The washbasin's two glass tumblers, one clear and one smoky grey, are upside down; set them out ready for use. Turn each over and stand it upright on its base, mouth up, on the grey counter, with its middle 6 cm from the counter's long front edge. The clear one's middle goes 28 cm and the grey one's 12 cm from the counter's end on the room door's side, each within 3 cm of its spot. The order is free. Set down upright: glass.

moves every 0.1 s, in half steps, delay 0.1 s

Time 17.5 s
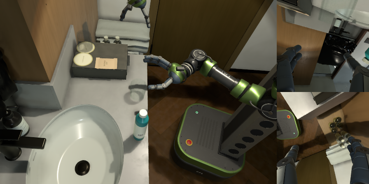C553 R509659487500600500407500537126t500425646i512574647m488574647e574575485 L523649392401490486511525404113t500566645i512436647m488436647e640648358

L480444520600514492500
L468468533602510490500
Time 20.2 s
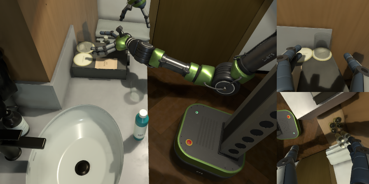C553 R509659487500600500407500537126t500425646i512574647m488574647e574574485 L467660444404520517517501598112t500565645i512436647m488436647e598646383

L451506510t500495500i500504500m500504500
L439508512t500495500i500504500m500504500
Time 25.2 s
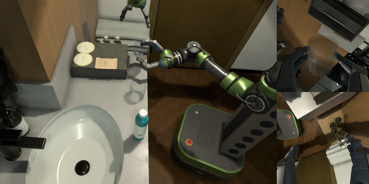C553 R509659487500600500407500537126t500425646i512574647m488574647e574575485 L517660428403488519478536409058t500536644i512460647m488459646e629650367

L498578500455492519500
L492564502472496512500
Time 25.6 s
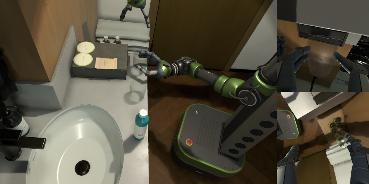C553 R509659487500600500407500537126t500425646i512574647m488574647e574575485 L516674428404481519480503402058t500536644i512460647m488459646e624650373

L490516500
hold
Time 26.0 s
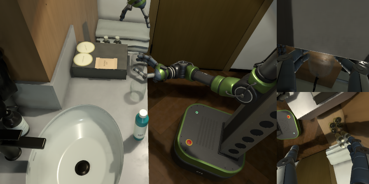C553 R509659487500600500407500537126t500425646i512574647m488574647e574574485 L514678428404480520480500402058t500536644i512460647m488459646e621650376

L502498500
L502504500
L502508500
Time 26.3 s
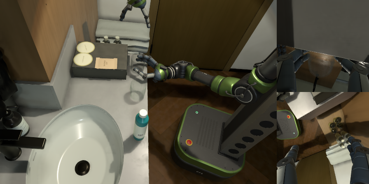C553 R509659487500600500407500537126t500425646i512574647m488574647e574574485 L514678428404481520480500402058t500536644i512460647m488459646e621650376

L502510500
L502512500
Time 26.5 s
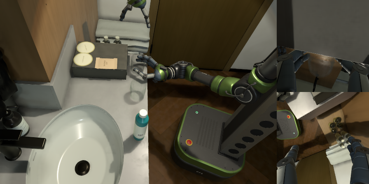C553 R509659487500600500407500537126t500425646i512574647m488574647e574575485 L514679428404481520480500402058t500536644i512460647m488459646e621650376

L502512500
L502498500
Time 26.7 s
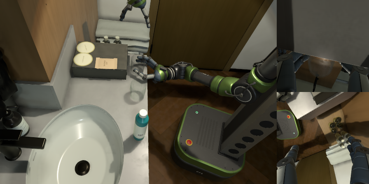C553 R509659487500600500407500537126t500425646i512574647m488574647e574575485 L514680428404480519480500402058t500536644i512460647m488459646e621650377

hold
hold
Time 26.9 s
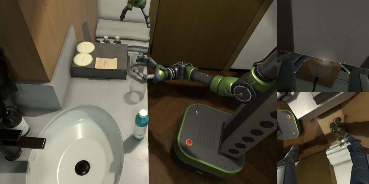C553 R509659487500600500407500537126t500425646i512574647m488574647e574575485 L514680428404480519480500402058t500536644i512461647m488459646e620650377

hold
hold
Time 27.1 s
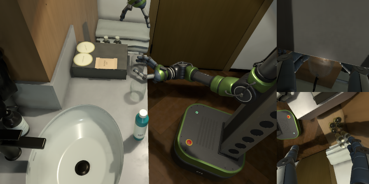C553 R509659487500600500407500537126t500425646i512574647m488574647e574575485 L514680428404481520480500402058t500536644i512460647m488459646e621650377

hold
Lt500470491i500526494m500527494
Lt500487498i500511499m500511499
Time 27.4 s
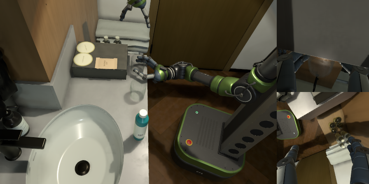C553 R509659487500600500407500537126t500425646i512574647m488574647e574575485 L514680428404481520480500402058t500536644i512460647m488459646e621650377

Lt500501500i500499500m500499500
Lt500502500i500498500m500498500
Lt500503500i500497500m500497500
Lt500503500i500497500m500497500
Lt500513500i500490500m500490500
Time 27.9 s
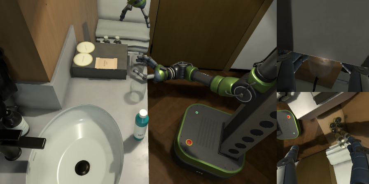C553 R509659487500600500407500537126t500425646i512574647m488574647e574575485 L514680428404481520480500402064t500538645i512458647m488457647e621650377

Lt500520501i500484500m500484500
Lt500517501i500487500m500488500
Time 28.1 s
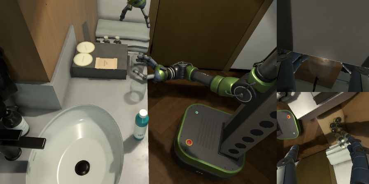C553 R509659487500600500407500537126t500425646i512574647m488574647e574575485 L514680428404481520480500402070t500542645i512455647m488454647e621650377

hold
hold
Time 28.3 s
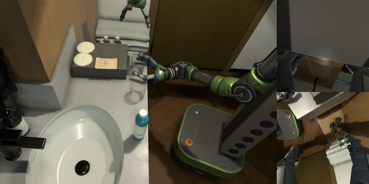C553 R509659487500600500407500537126t500425646i512574647m488574647e574575485 L514680428404481520480500402094t500555646i512445647m488444647e621650377

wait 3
L504498499
L514498497
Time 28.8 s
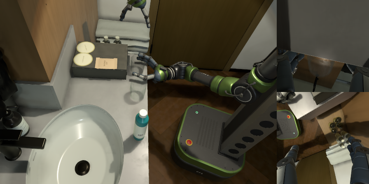C553 R509659487500600500407500537126t500425646i512574647m488574647e574575485 L514680428404481520480500402099t500558646i512443647m488442647e621650377

L527496495
L549490490
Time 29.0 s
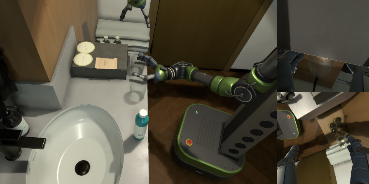C553 R509659487500600500407500537126t500425646i512574647m488574647e574575485 L514680428404481519480500402099t500558646i512443647m488442647e621650376

L571484486
L584476483
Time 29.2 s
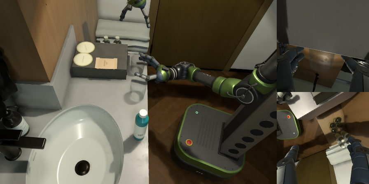C553 R509659487500600500407500537126t500425646i512574647m488574647e574575485 L518680427404481520480500402099t500558646i512443647m488442647e623650374

L590472482
L584470483
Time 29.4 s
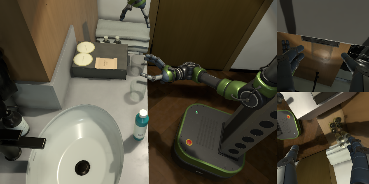C553 R509659487500600500407500537126t500425646i512574647m488574647e574575485 L525678426404481519480500402099t500558646i512443647m488442647e627650369

L573472486
L551480490
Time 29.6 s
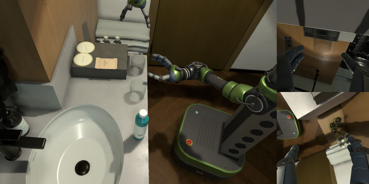C553 R509659487500600500407500537126t500425646i512574647m488574647e574575485 L533675424404481519480500402099t500558646i512443647m488442647e630650363

L531486494
hold
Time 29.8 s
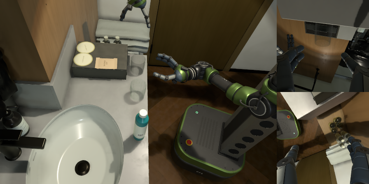C553 R509659487500600500407500537126t500425646i512574647m488574647e574575485 L538673423404481520480500402099t500558646i512443647m488442647e631649359

hold
hold
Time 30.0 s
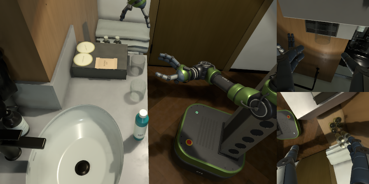C553 R509659487500600500407500537126t500425646i512574647m488574647e574575485 L540673423404481519480500402099t500558646i512443647m488442647e631649358

hold
hold
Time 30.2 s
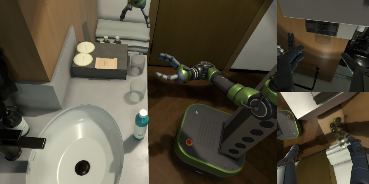C553 R509659487500600500407500537126t500425646i512574647m488574647e574575485 L540673423404481519480500402099t500558646i512443647m488442647e631649358

hold
hold
